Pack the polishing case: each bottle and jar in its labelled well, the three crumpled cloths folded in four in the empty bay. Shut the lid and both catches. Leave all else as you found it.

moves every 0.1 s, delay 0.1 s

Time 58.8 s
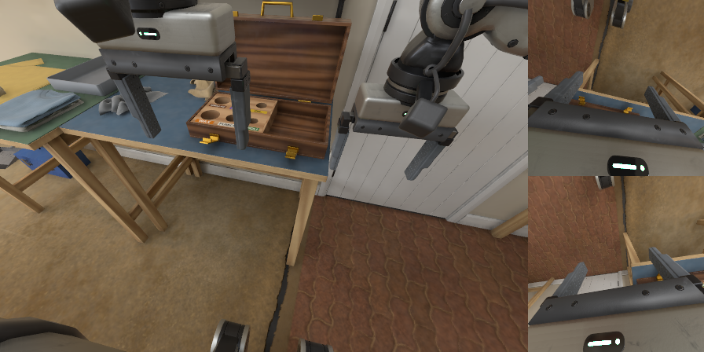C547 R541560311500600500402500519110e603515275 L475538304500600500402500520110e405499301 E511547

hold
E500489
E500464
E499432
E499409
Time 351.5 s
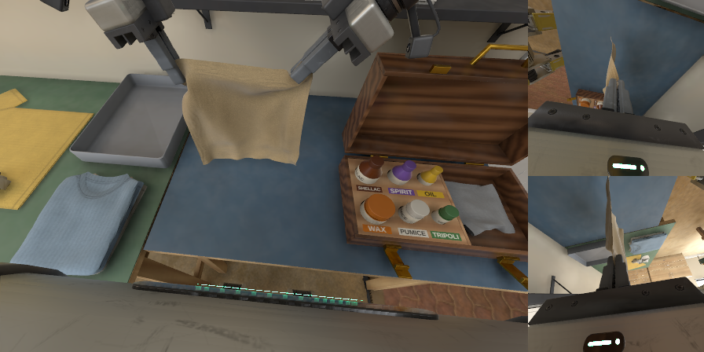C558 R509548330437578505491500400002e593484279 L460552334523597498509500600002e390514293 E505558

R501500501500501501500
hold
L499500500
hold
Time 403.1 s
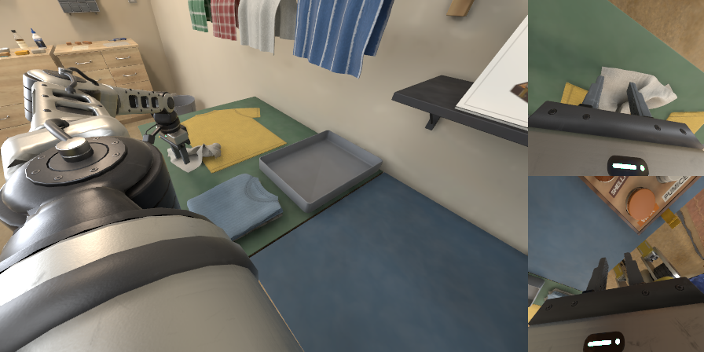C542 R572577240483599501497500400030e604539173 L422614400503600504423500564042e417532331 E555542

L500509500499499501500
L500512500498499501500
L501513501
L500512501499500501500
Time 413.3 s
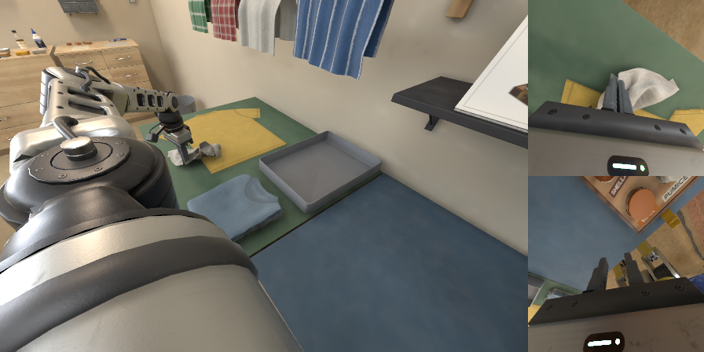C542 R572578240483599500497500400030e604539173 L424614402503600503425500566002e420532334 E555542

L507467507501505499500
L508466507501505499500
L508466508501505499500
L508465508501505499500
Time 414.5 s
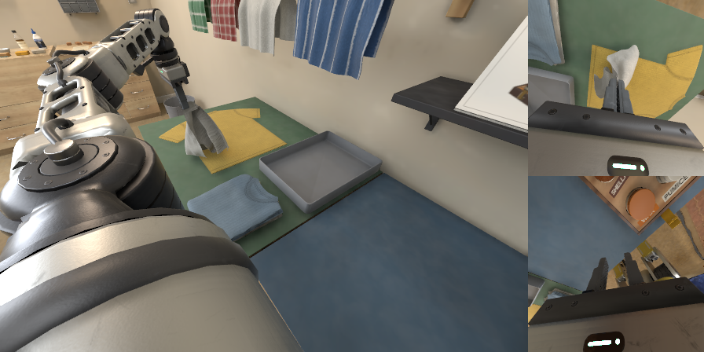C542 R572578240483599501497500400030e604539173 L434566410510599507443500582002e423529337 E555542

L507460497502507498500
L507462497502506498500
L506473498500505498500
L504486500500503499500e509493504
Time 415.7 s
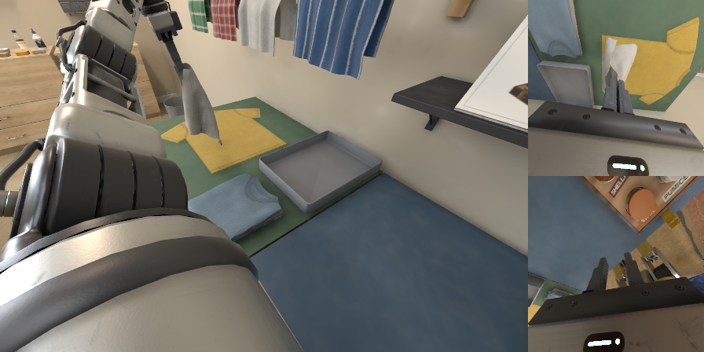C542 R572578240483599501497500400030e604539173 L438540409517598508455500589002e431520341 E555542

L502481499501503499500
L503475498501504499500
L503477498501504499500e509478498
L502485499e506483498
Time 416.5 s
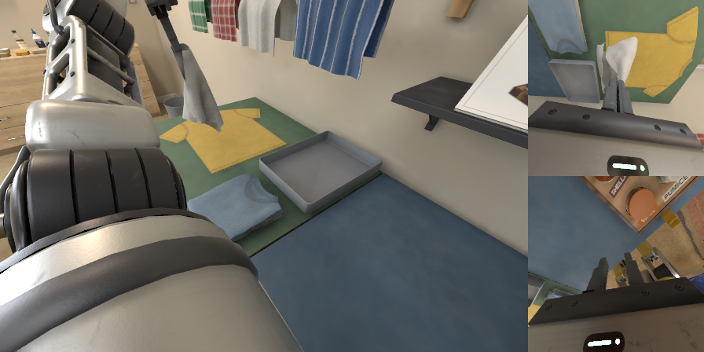C542 R572578240483599501497500400030e604539173 L439528408519598508461500592002e435509340 E555542

hold
hold
hold
hold
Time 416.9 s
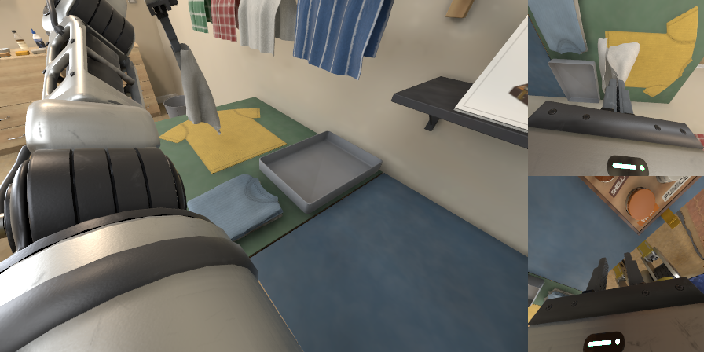C542 R572578240483599501497500400030e604539173 L439528408519598508461500592002e435509340 E555542

hold
hold
hold
hold
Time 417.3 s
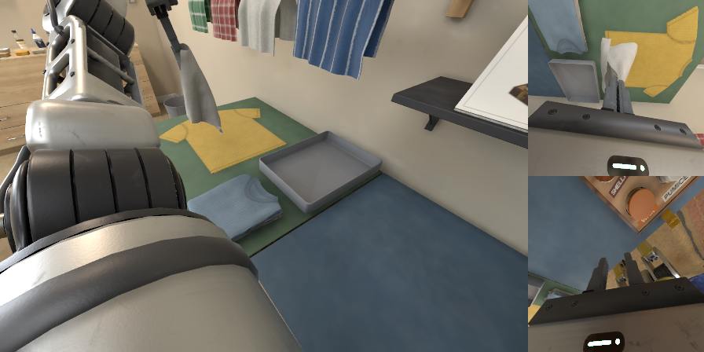C542 R572578240483599501497500400030e604539173 L439528408519598508461500592002e435509340 E555542

hold
hold
hold
hold
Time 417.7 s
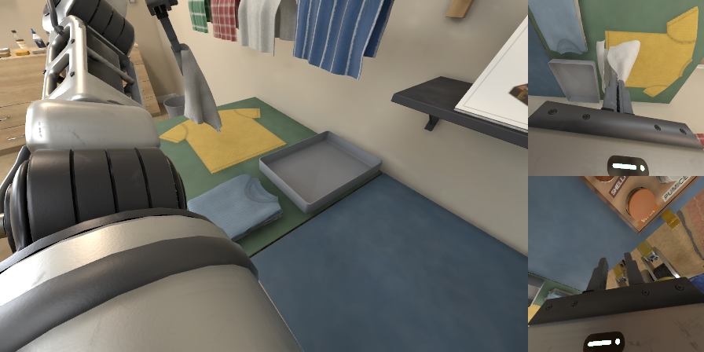C542 R572578240483599501497500400030e604539173 L439528408519598508461500592002e435509340 E555542

hold
hold
hold
hold
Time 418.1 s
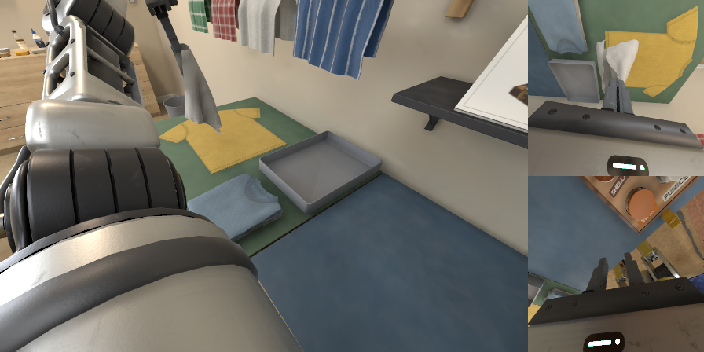C542 R572578240483599501497500400030e604539173 L439528408519598508461500592002e435509340 E555542

hold
hold
hold
hold
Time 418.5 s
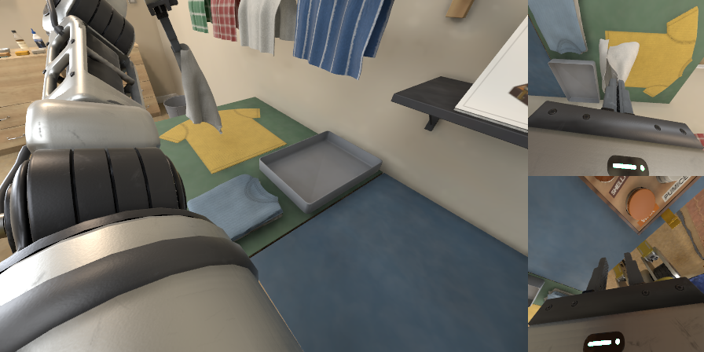C542 R572578240483599501497500400030e604539173 L439528408519598508461500592002e435509340 E555542

hold
hold
hold
hold
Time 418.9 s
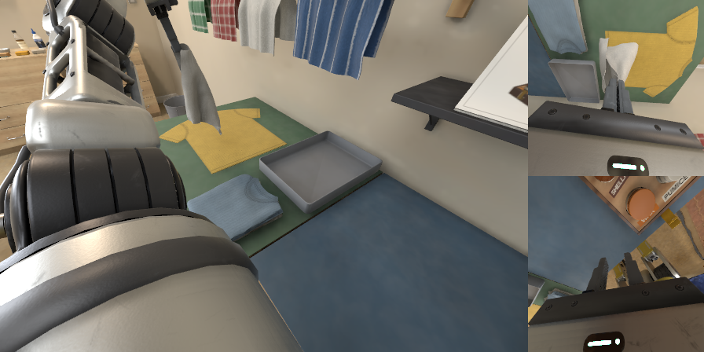C542 R572578240483599501497500400030e604539173 L439528408519598508461500592002e435509340 E555542

hold
hold
hold
hold
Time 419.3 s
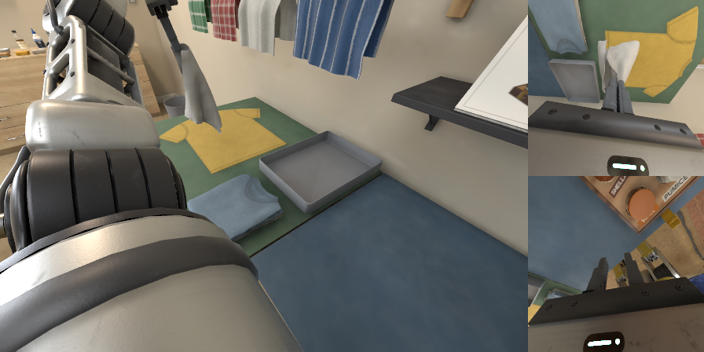C542 R572578240483599501497500400030e604539173 L439528408519598508461500592002e435509340 E555542

hold
hold
hold
hold
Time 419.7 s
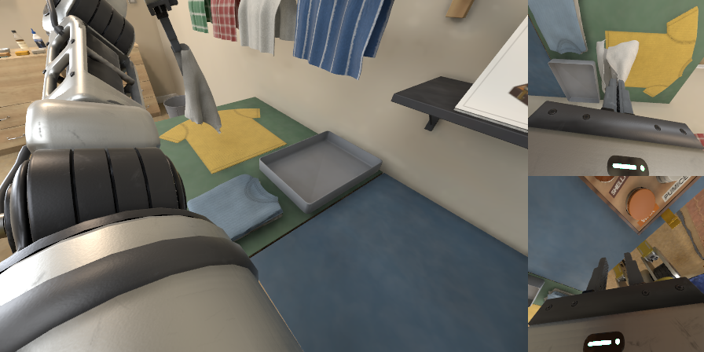C542 R572578240483599501497500400030e604539173 L439528408519598508461500592002e435509340 E555542

hold
hold
hold
hold
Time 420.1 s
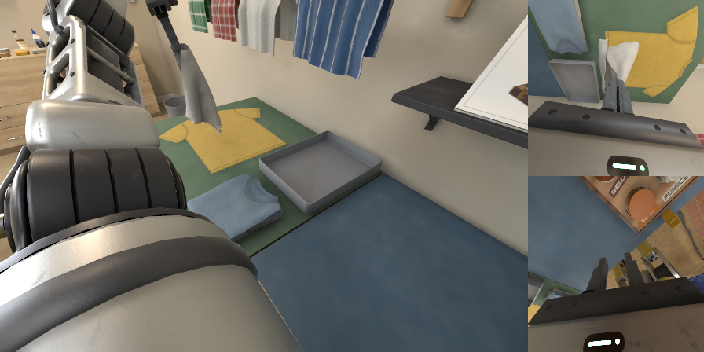C542 R572578240483599501497500400030e604539173 L439528408519598508461500592002e435509340 E555542

hold
hold
hold
hold
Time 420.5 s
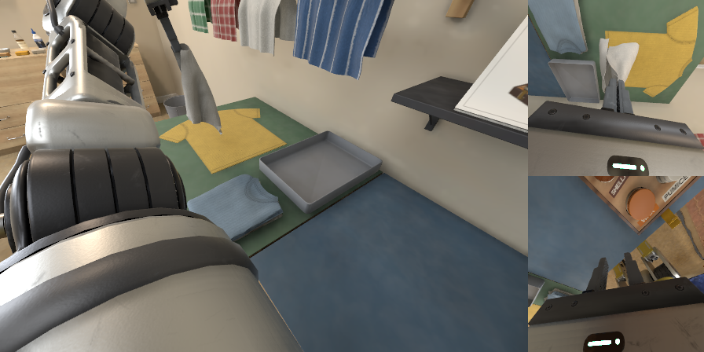C542 R572578240483599501497500400030e604539173 L439528408519598508461500592002e435509340 E555542

hold
hold
hold
hold
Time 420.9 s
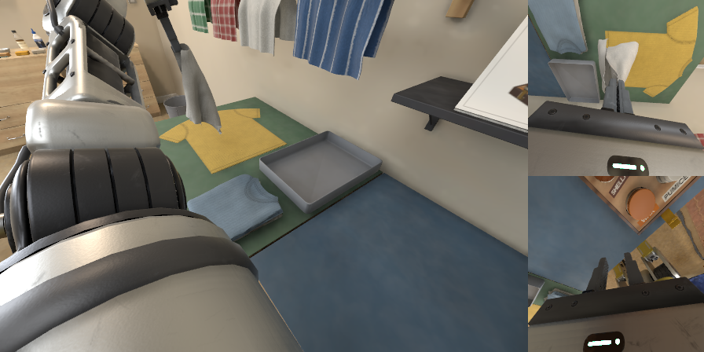C542 R572578240483599501497500400030e604539173 L439528408519598508461500592002e435509340 E555542

hold
hold
hold
L502500501502501501500
L506500501504501502500
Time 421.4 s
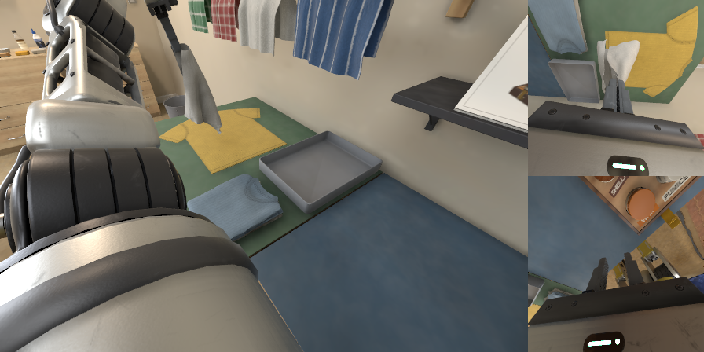C542 R572578240483599501497500400030e604539173 L439528408519598508461500592002e435509340 E555542

L512501502506501503500
L517501504508501504500
L523500505512502506500
L528500504514502507500
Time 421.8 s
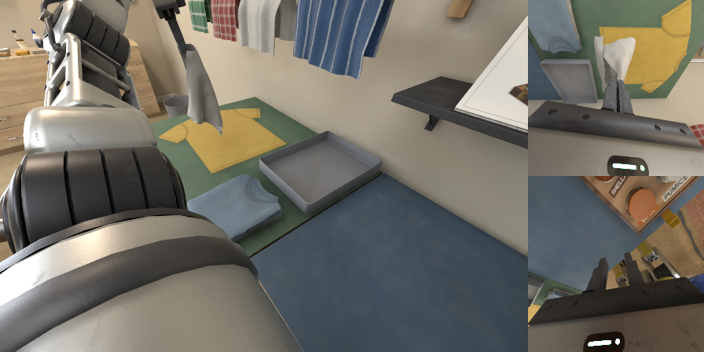C542 R572578240483599501497500400030e604539173 L444529409515598517462490592002e431515340 E555542

L530499502514503507500
L531499498513504506500
L531498492511505504500
L531498487509506501500
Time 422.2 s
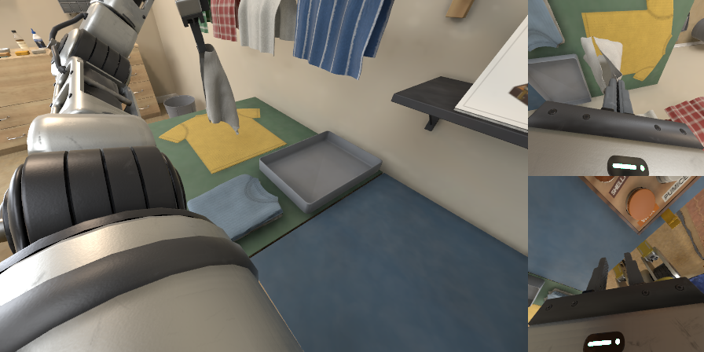C542 R572578240483599501497500400030e604539173 L457528410505593536468467589002e429522340 E555542

L532497481507507499500
L532498476505508499500
L532497474503508499500
L532497473503508498500
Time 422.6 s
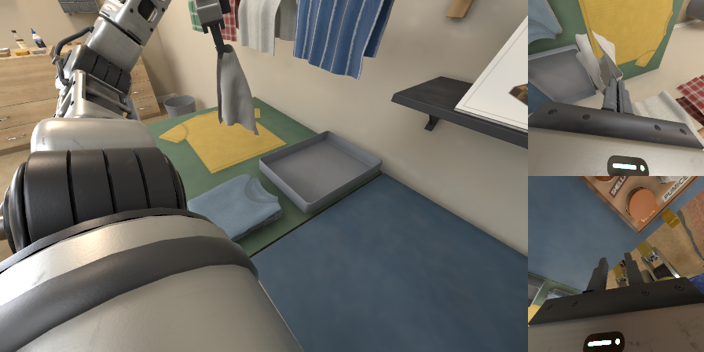C542 R572578240483599500497500400030e604539173 L471527402509588547477456587002e427527339 E555542

L533497472503509497500
L533497473503509497500
L532497473503509498500
L532497472503509499500
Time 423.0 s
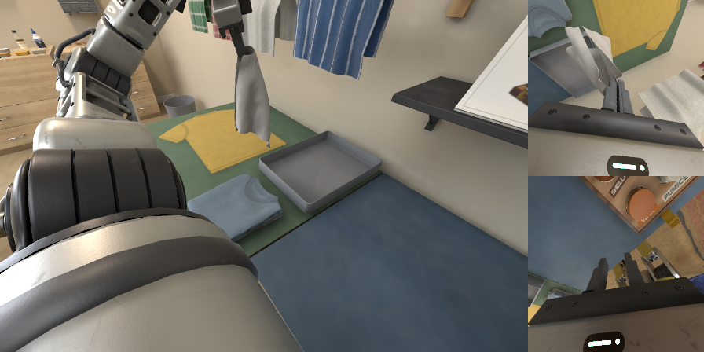C542 R572578240483599500497500400030e604539173 L485526390518585549487452587002e427527339 E555542

L531498471503510499500
L529498470502511499500
L527499468501512501500
L526500466501513502500
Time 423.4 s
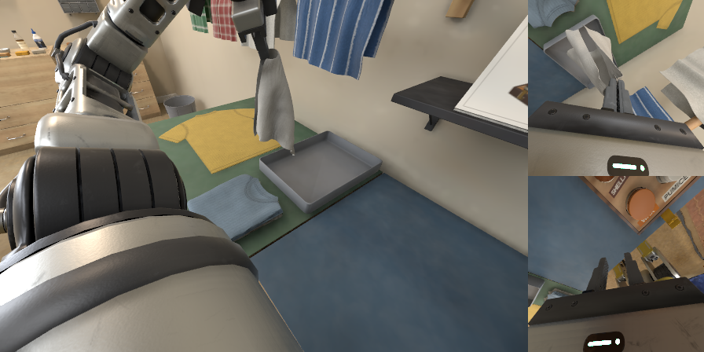C542 R572578240483599500497500400030e604539173 L499525377526583550499449586002e429524340 E555542

L525501465500514503500
L524502464499514504500
L524502464499514504500
L523502464500514504500
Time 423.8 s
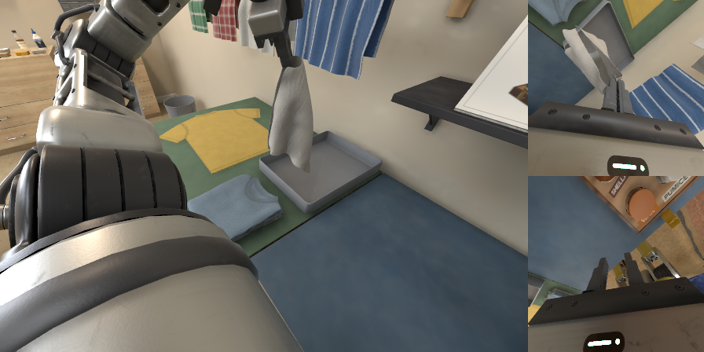C542 R572578240483599500497500400030e604539173 L510525362532584545518448584002e432518341 E555542

L523502464500515504500
L523502464499515504500
L523502464499514503500
L522502465500514503500
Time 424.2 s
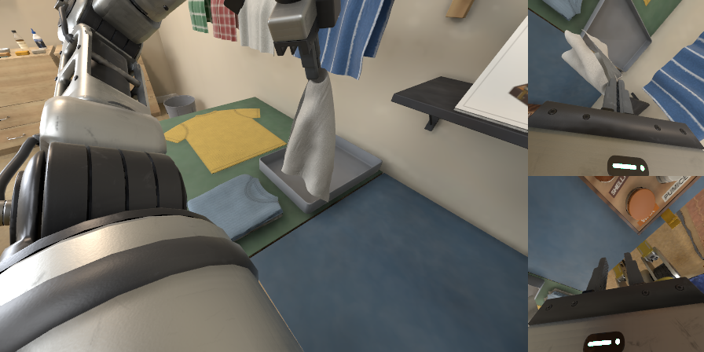C542 R572578240483599500497500400030e604539173 L520526346535586537539451577002e438510342 E555542

L519503466500514504500
L516505468499513505500
L512508471499512505500
L509510474500511505500
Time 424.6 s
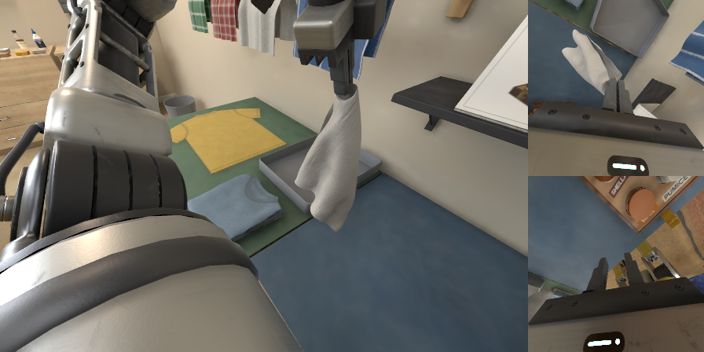C542 R572578240483599501497500400030e604539173 L529528331536588529557454568002e446502342 E555542

L505512477500510505500
L503513478500510505500
L502510482500508504500
L502508486499506504500
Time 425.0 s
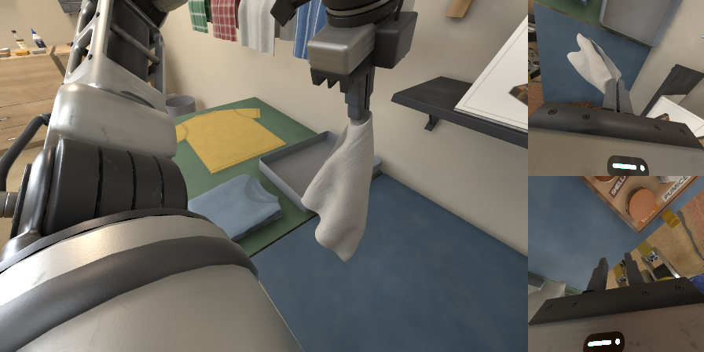C542 R572578240483599501497500400030e604539173 L531533320534591524571459557002e452499342 E555542

L502506490499505503500
L501504494
L500502497500501501500
hold
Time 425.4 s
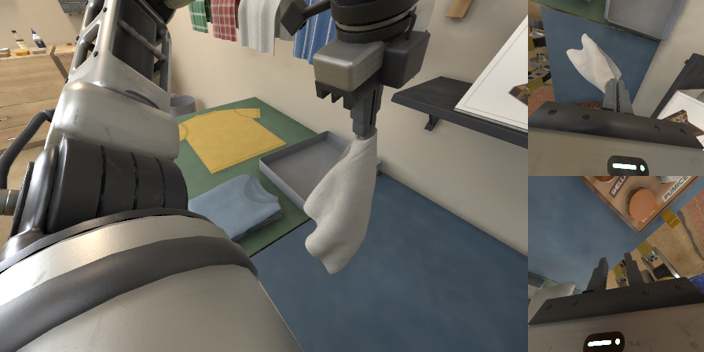C542 R572578240483599501497500400030e604539173 L532535315532593521576462553002e455497342 E555542

hold
hold
hold
hold
